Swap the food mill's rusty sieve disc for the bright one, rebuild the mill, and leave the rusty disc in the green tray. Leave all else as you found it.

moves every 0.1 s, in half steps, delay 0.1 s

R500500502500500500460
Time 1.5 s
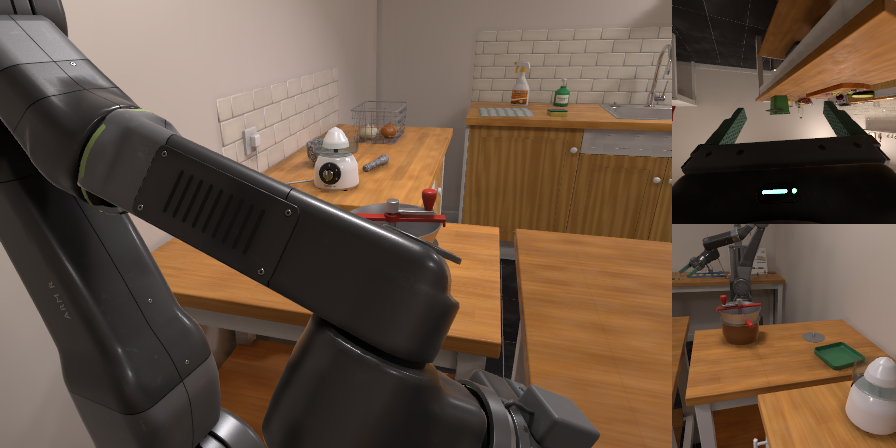C523 R548574305586550513484503599110e430494339

R501500511498496500500
R502498525494488499500
R504498542490480499500
R504498559486474499500
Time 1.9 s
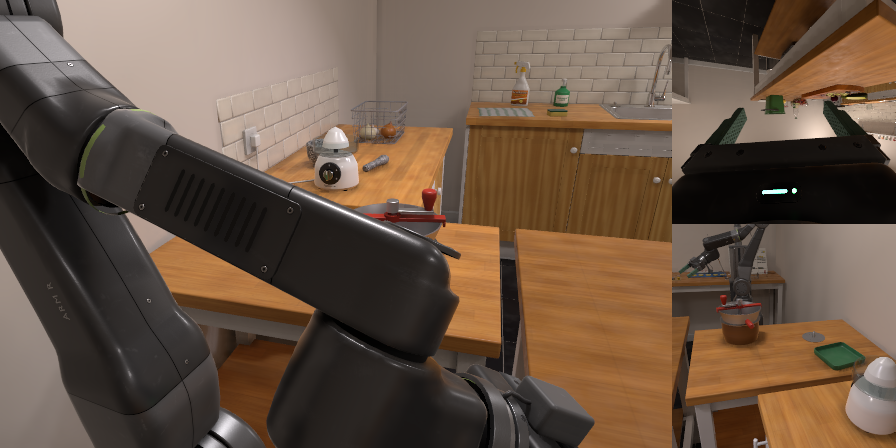C523 R548574309585550516478506597102e429494339

R504496567484468498500
R503496571484466498500
R500496572484466498500
R496496571484466496500
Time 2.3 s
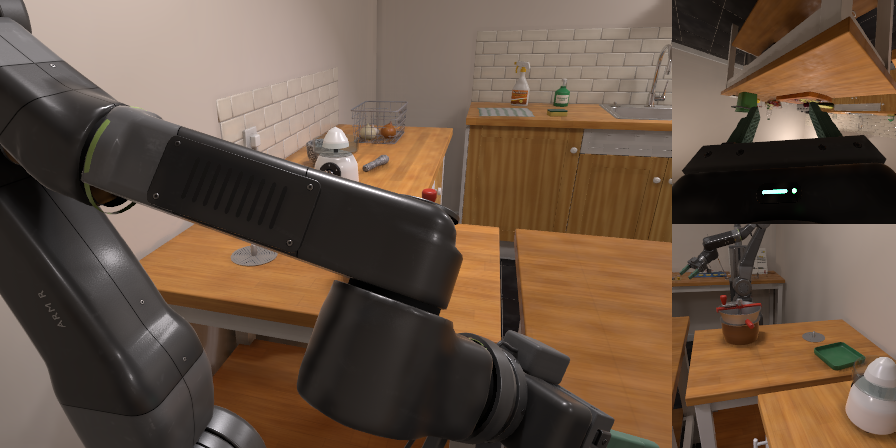C523 R549574323580552530456518588070e426495333

R494496571484466496500
R492498572483466496500
R488498573485466494500
R484496572485466494500
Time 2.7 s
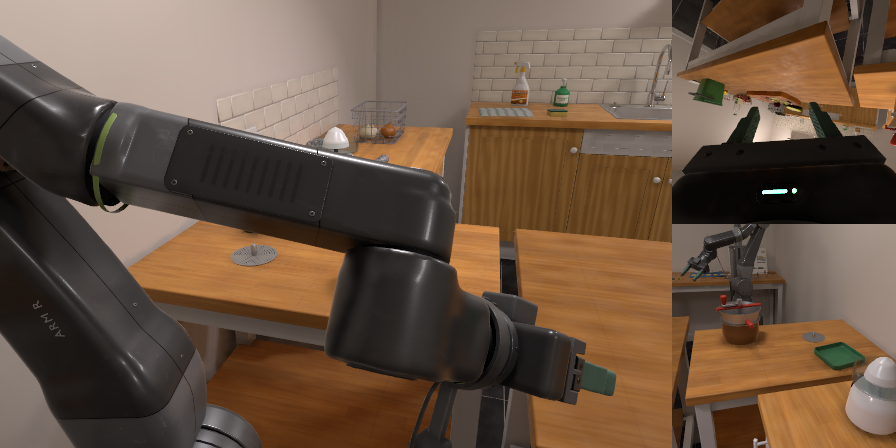C523 R548573339573554543436530571070e424495326

R482496570485466492500
R480498569487464493500
R478498569487466493500
R477496568485466492500
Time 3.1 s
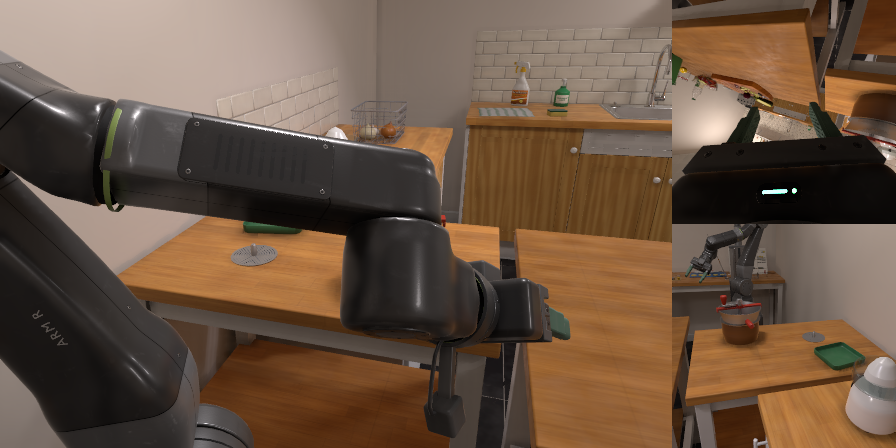C523 R544573354563556554422540549070e424495319

R475496566486466490500
R473496565488466491500
R471496565488466491500
R471498565488466489500
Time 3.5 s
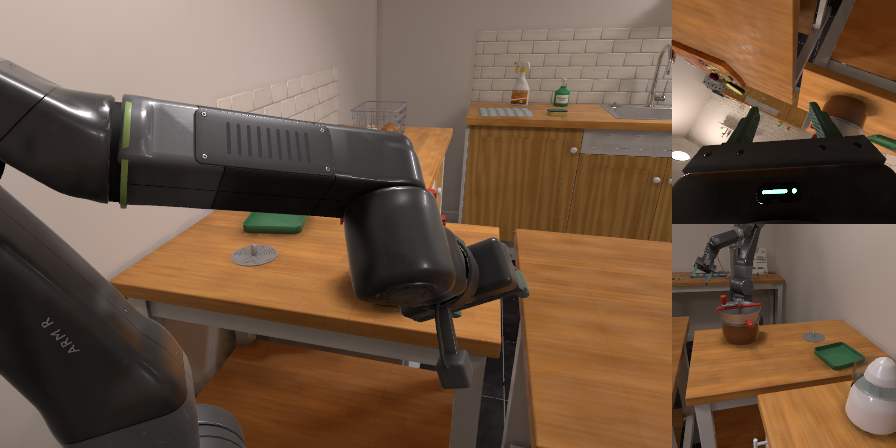C523 R538572368552558563416550523070e427495311

R471498565488466489500
R473496567488466489500
R476496570486466488500
R480498571486466488500
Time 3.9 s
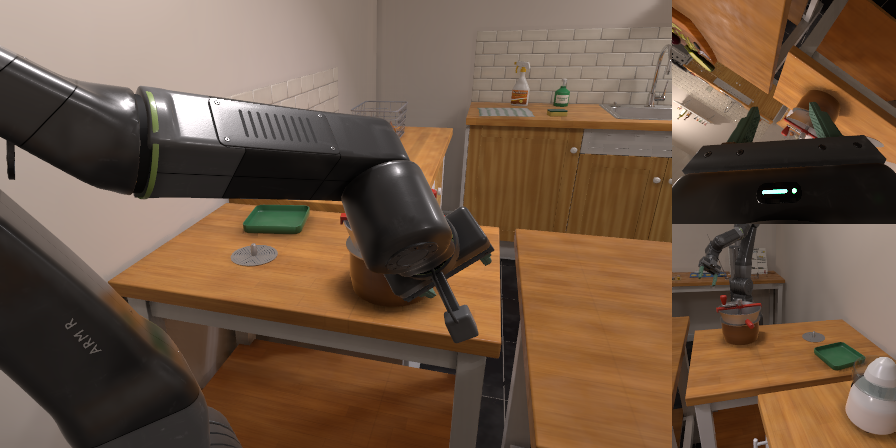C523 R532571383540560569419558496070e432494306

R481498574488466489500
R481496576489466487500
R483496576489466485500
R482496578489468485500
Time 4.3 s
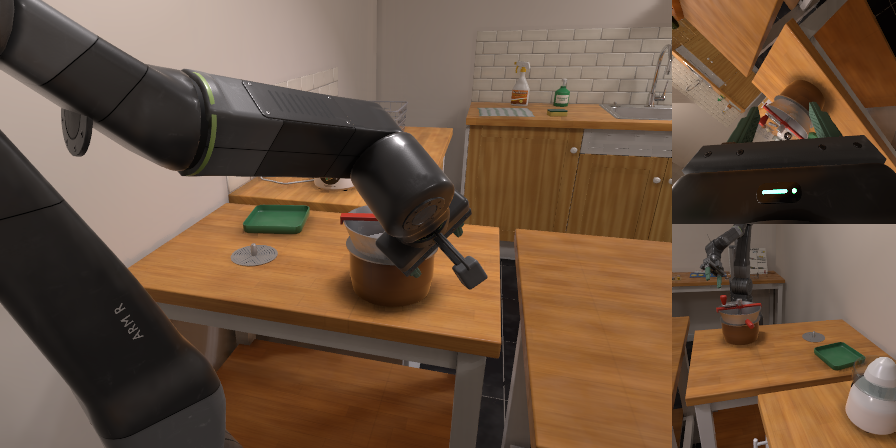C523 R529571399528564571429564470070e443492308

R482496580489468485500
R482496580491468485500
R481496582492468483500
R481496584490468481500
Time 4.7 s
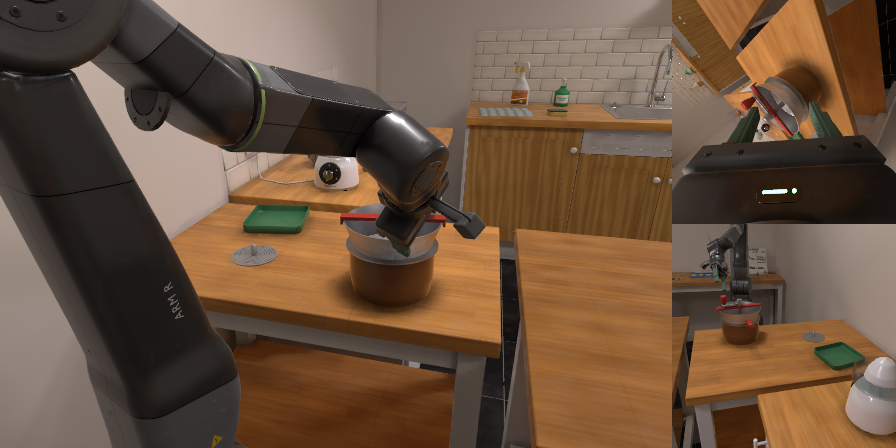C523 R525570416518567572447568450070e453490315

R482496588493468480500
R482496588495470480500
R482496586495470480500
R483494584495472480500
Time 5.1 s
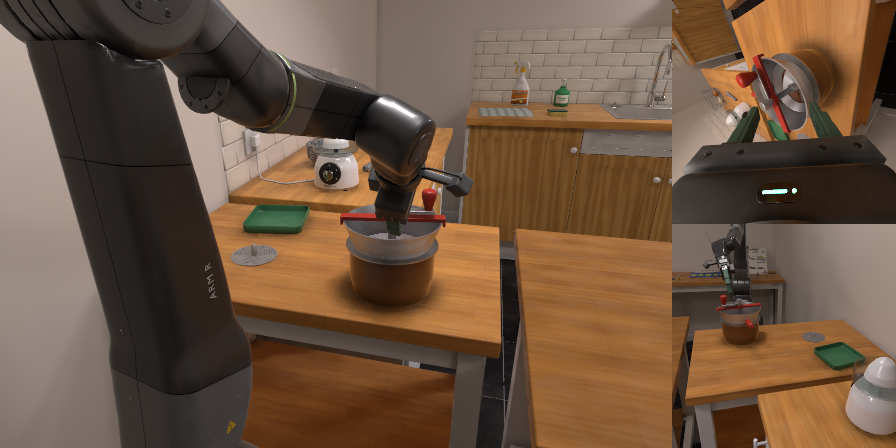C523 R521569436512570571471571435070e461489326

R486494571496478483500
R489496551497484487500
R493496529500490494500
hold
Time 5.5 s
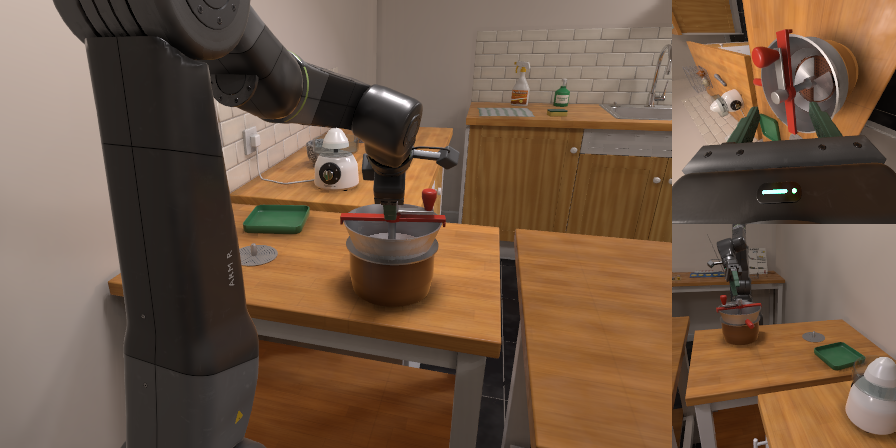C523 R519569450509571570490570430070e466490337

R498498500
hold
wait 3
R499498498
hold
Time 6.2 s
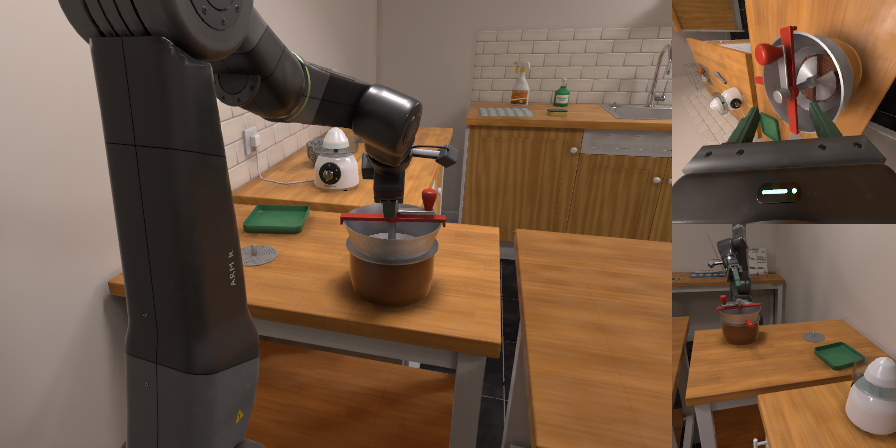C523 R518569451509571570491571430070e466490338

hold
R500502500
R504512509500498500500
R505524520
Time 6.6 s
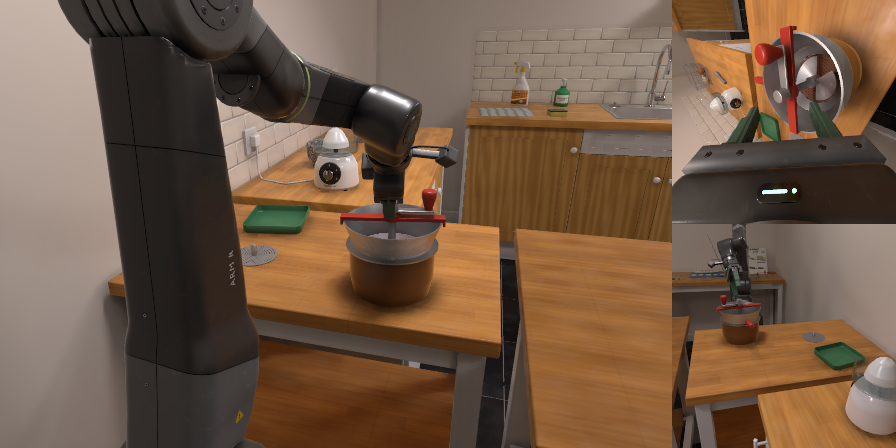C523 R518569451508571570491571430070e466490338

R507532529
R507534531500498498500
R505532528
R502526523500500500500
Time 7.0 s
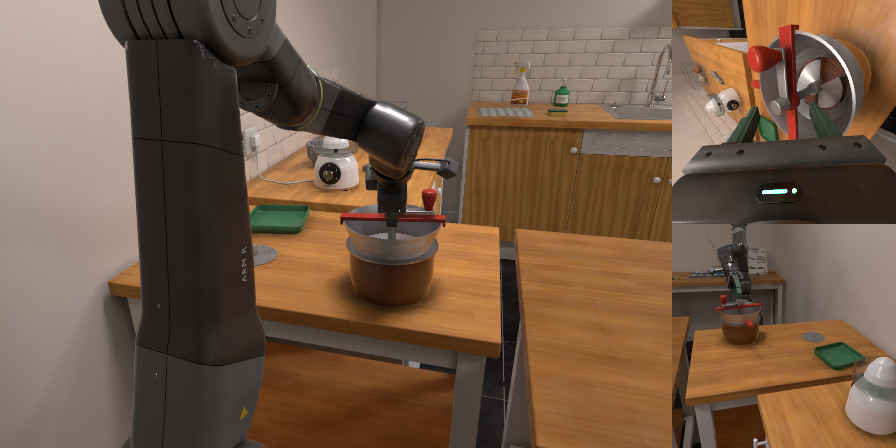C523 R520576457508571570492571430070e469491346

R501520519
R502518517
R501510511
R500502502
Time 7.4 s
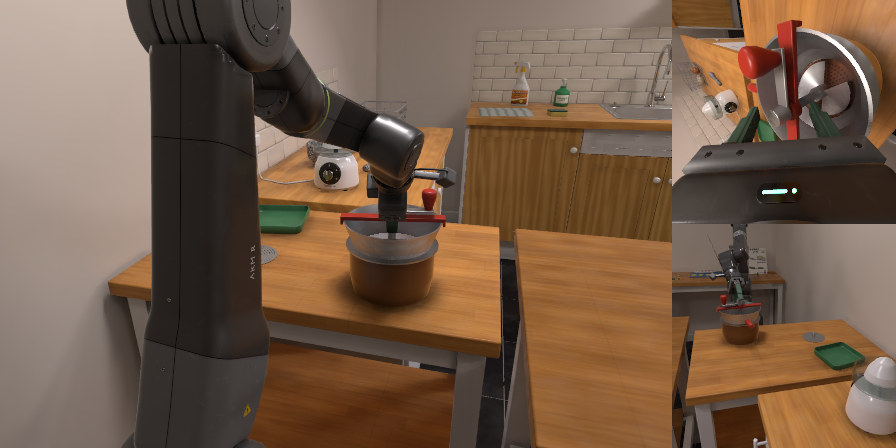C523 R521581462508571570492570430070e472493352

hold
R499498498500500500493
hold
hold
hold
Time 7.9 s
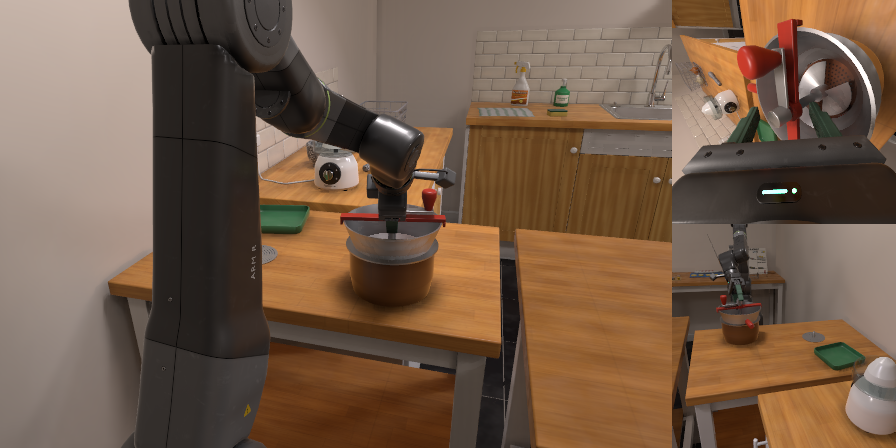C523 R521581462508571570492570430070e472493352

R499500498500500500493
hold
R500498498500500500493
hold
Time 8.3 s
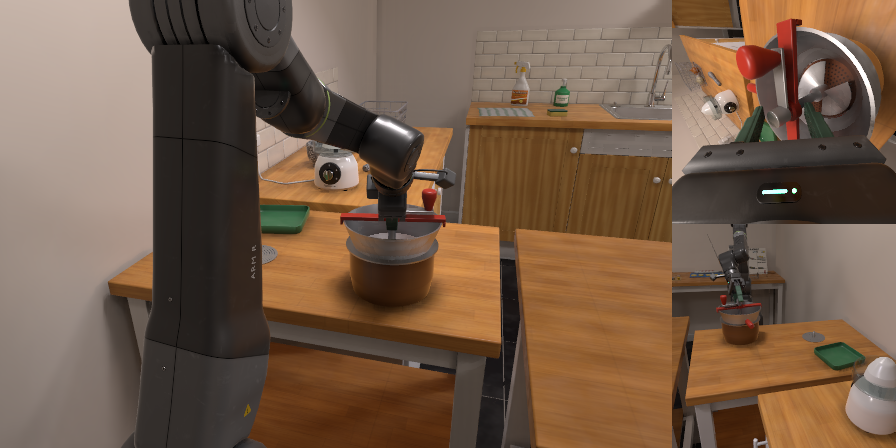C523 R521581462508571570492570429056e472493352

R500498500500500500493
hold
R498498500502500500493
hold
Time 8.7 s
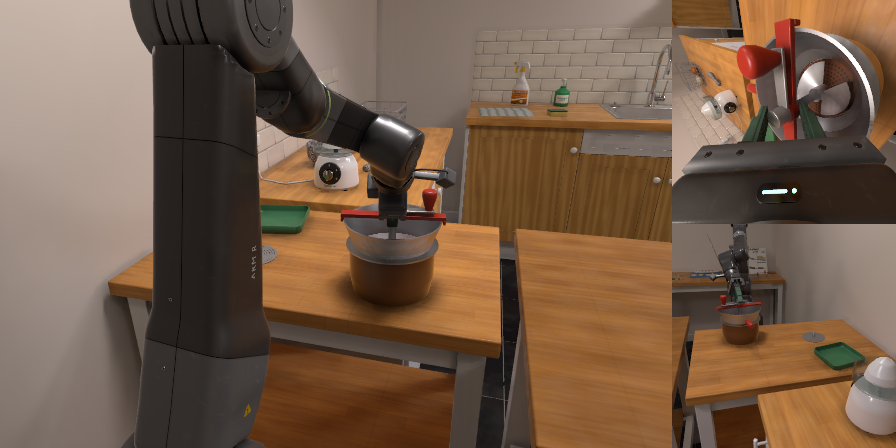C523 R521581462508571570492570429043e472493353

R499500498
hold
R499500498500500500493
hold
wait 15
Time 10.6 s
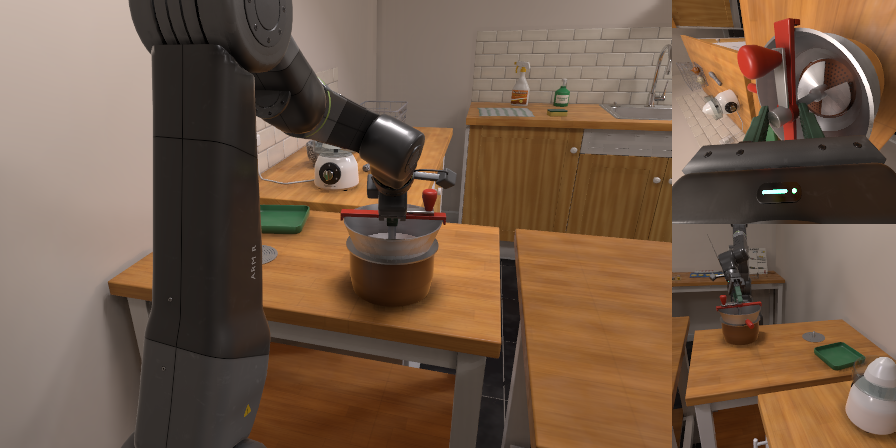C523 R521581462508571570492571430041e472493352

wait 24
R500482500
R500460500
R499434498500500498500
R499420498
R499412498
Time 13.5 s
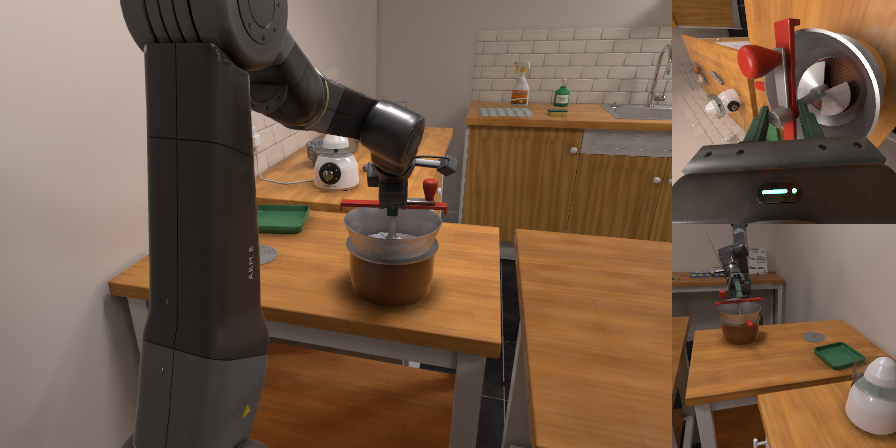C523 R521574462508571570492570429041e471492349

R500414498
R500428498
R500448500
R498470500
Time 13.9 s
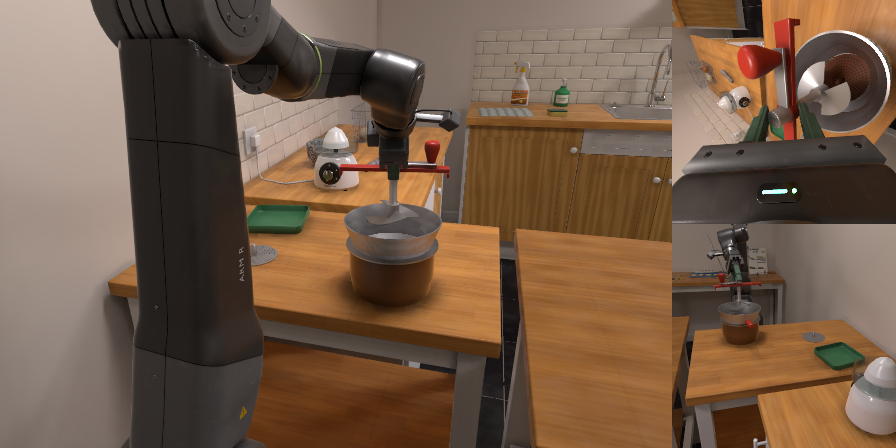C523 R521556462508571570492570429041e468491344

hold
hold
hold
hold
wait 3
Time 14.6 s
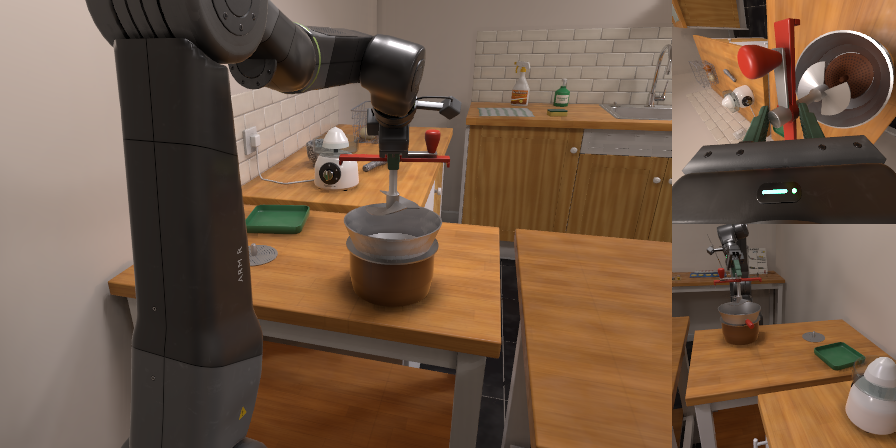C523 R521553462508571570492570430041e468491343

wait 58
R513498514
R529498532
R545498549
R555498561500500500500
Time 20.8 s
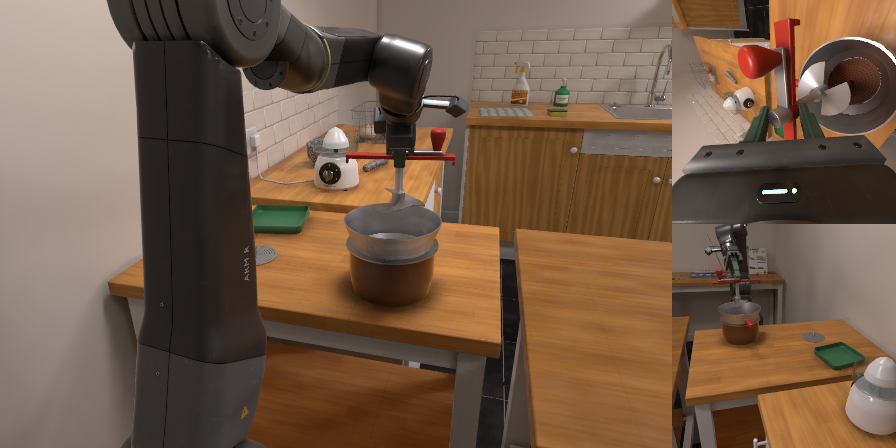C523 R525553467508571570492570429041e470492348

R561498569
R564498572
R566496572
R566496572
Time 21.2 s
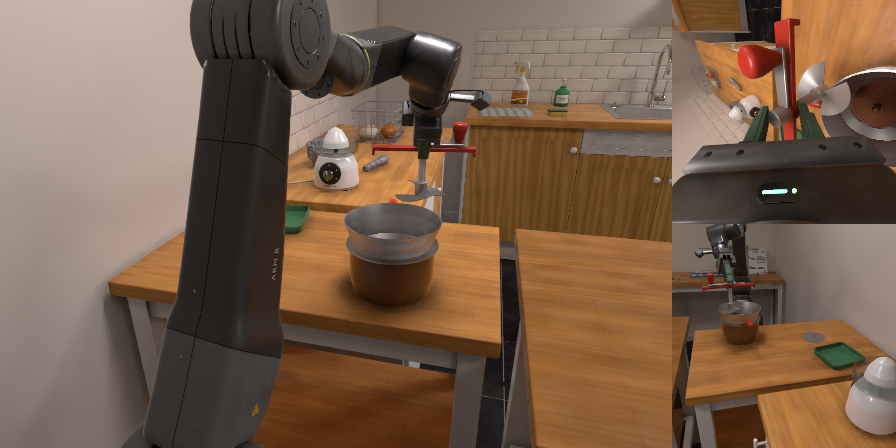C523 R539553482507572569492570429041e479498364

R564496572
R564498572500500500500
R564506572
R564514572
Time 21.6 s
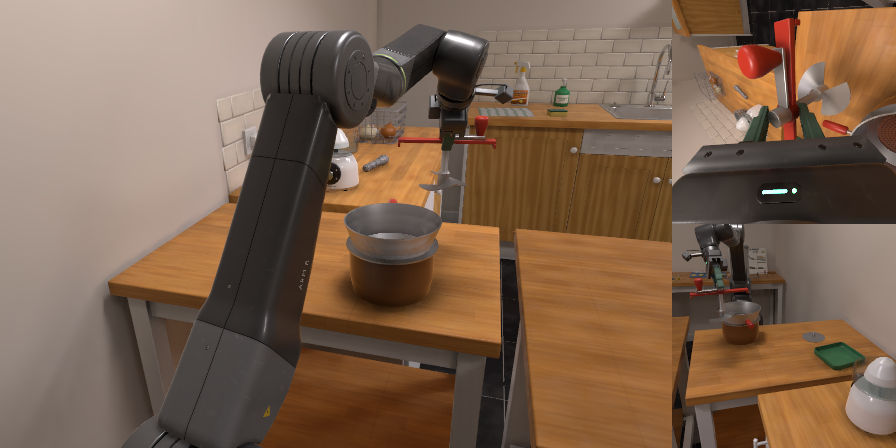C523 R554554499507572569492569428041e491511382

R559528567
R553544559
R540564545
R526580529
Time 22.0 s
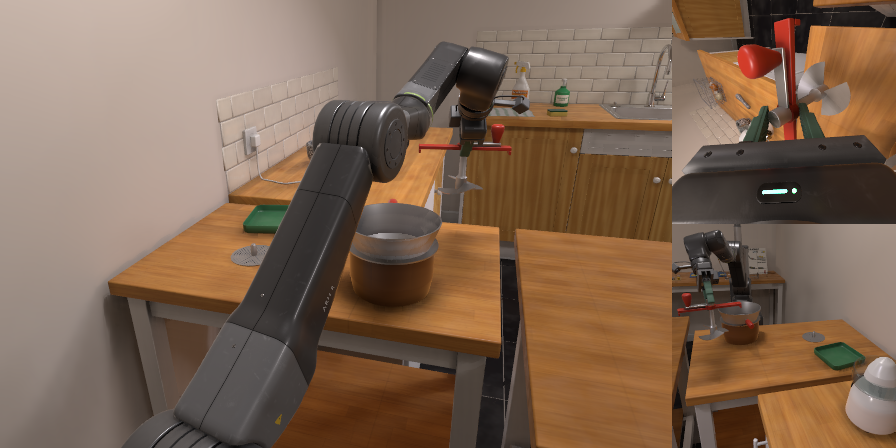C523 R567563513507572569492569428041e503532399

R511588513500500498500
R501592502
R497588497
R497578495
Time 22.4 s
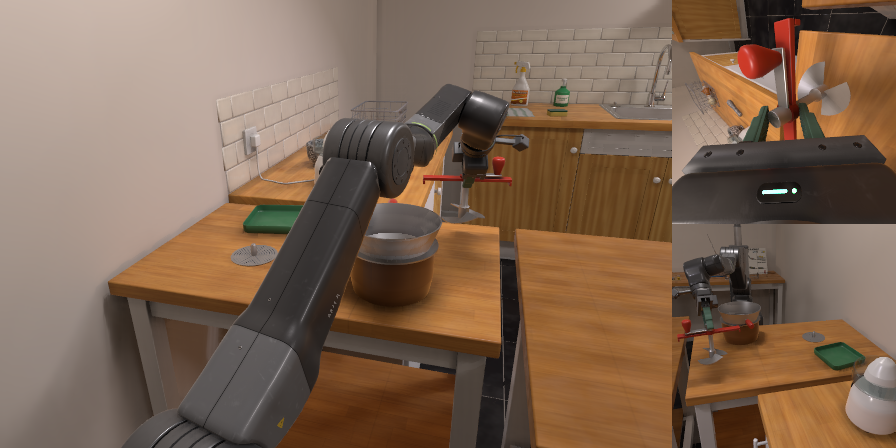C523 R570583516507572569492569428041e506538403

R497558495
R497540497
R497522497
R497514497500500500514
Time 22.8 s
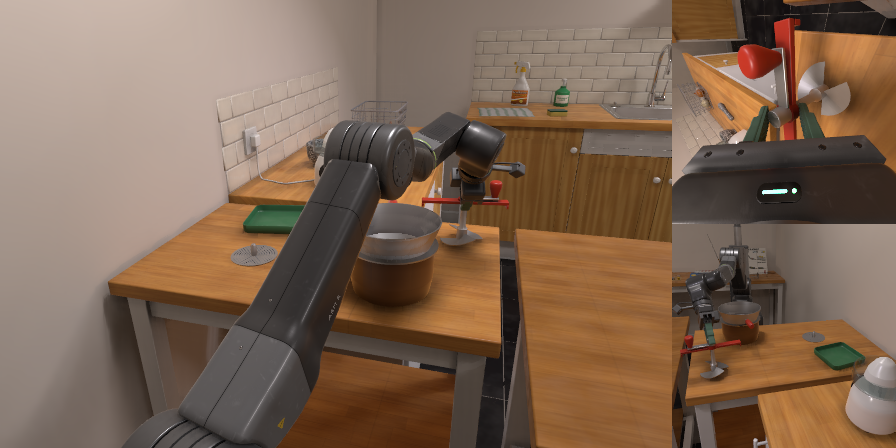C523 R570596516508572569492569428041e506539404

R499504498500500500509
hold
hold
hold
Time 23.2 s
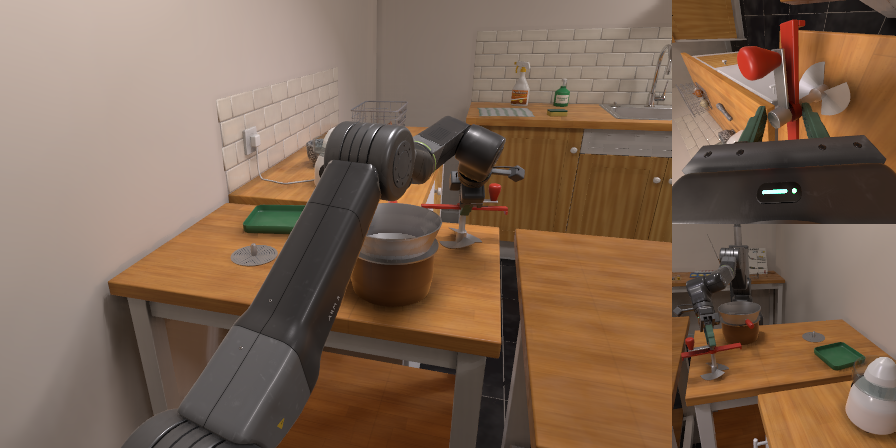C523 R570597516507572569492569428051e506540404

hold
R498498500500500500516
R499504504
R498510508500500500524
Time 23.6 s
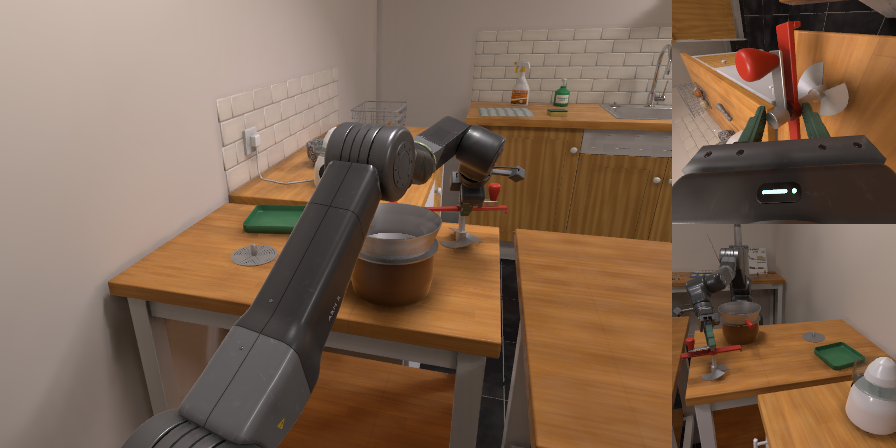C523 R570597516507572569492569428051e506540404

R498514508
R499518504500500500509
R499518504
R499518504502500499507
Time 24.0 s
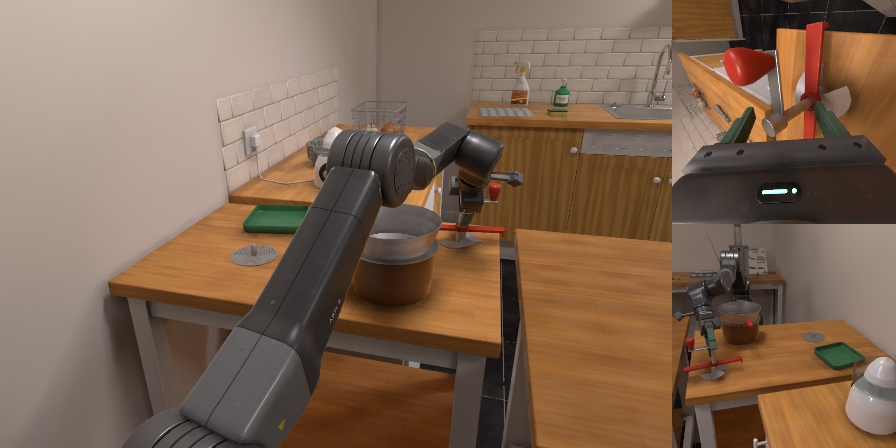C523 R570601518507572569492569428083e507543406

R499516504
R499516504500500500506
R497516503
R498516501
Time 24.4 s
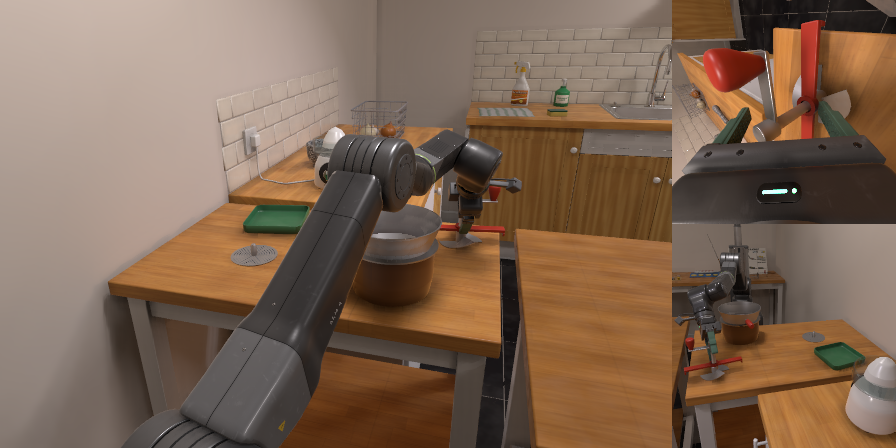C523 R570605519507572569492569428096e507545407

R499504496
R500500494
hold
R497500497500500500504
